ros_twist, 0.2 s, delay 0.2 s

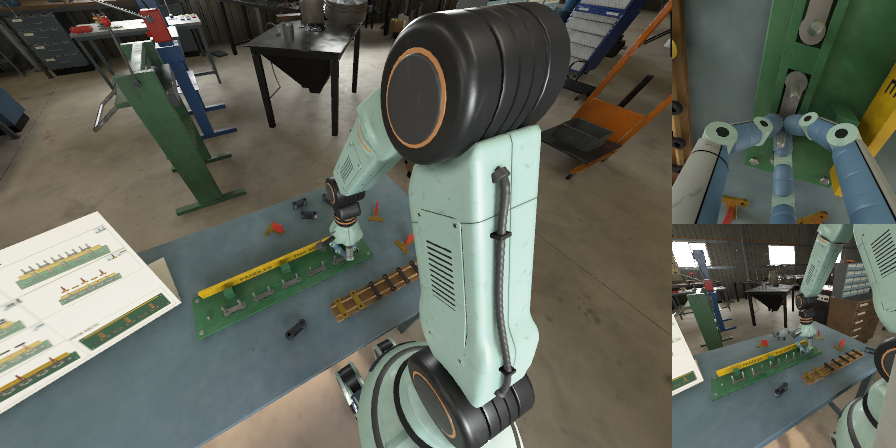R 342 -23 32, -12 1 -99, 95 -28 -11, 2, tips 0 -10 146, 7 4 145, -8 4 145. Base. Head -28 52. Camera 40 175 642, 54 -29 -79, -47 -88 0

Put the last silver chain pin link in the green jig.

twist: {linear: {x: 0.000, y: 0.000, z: 0.000}, angular: {x: 0.00, y: 0.00, z: 0.00}}
gripper: {position: 0.009}
thumb: {thumb_x: 0.000, thumb_y: -0.012, thumb_z: 0.000}
index: {index_x: 0.011, index_y: 0.005, index_z: 0.000}
middle: {middle_x: -0.007, middle_y: 0.006, middle_z: 0.001}
cmd_vel: {linear: {x: 0.000, y: 0.000}, angular: {z: 0.00}}
head: {pan: 0.00, tilt: 0.00}
